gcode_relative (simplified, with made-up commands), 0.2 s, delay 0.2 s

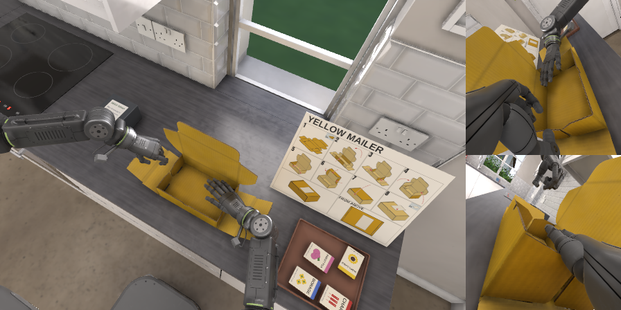R 531 -82 10, 1 48 -88, 38 81 45, 25, tips 46 87 63, 23 121 81, 4 129 86, -15 121 82, -33 103 72. L 516 134 130, 3 -9 -100, -37 92 -9, 15, tips 14 -20 91, 14 -59 92, 5 -36 62, -8 -34 56, -18 -33 50. Base. Camera 290 -220 844, 46 20 -87, 48 -88 5

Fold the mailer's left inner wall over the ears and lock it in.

T1 G91 G1 X0.0 Y0.0 Z0.0 A0.0 B0.0 C0.0 S25.2
T2 G91 G1 X0.0 Y0.0 Z0.0 A0.0 B0.0 C0.0 S22.4
T2 M100 (thumb) 0.3 5.6 7.6
T2 M100 (index) 0.1 -8.9 9.1
T2 M100 (middle) -1.0 -0.9 13.5
T2 M100 (ring) 0.0 1.0 5.4
T2 M100 (little) -0.3 0.0 2.3
